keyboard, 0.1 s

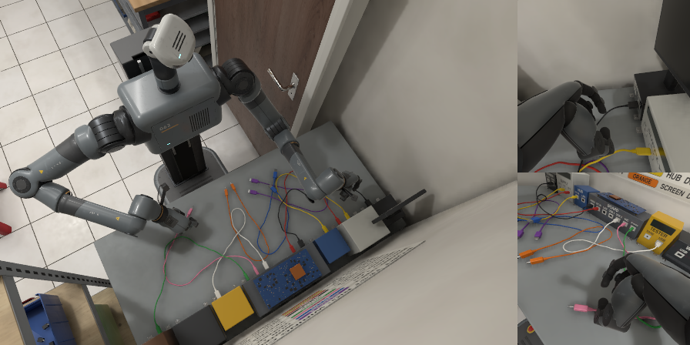R -180 1287 299, 15 93 33, 77 10 -63, 9, tips 17 29 107, 26 64 109, 6 44 75, -13 40 67. L 440 1221 390, 25 92 -30, -62 -9 -78, 13, tips 17 -26 108, 26 -67 109, 6 -44 74, -13 -40 67. Base. Camera 1342, 7 93 36, 100 -7 0

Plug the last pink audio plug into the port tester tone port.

R> a4 k1 q1
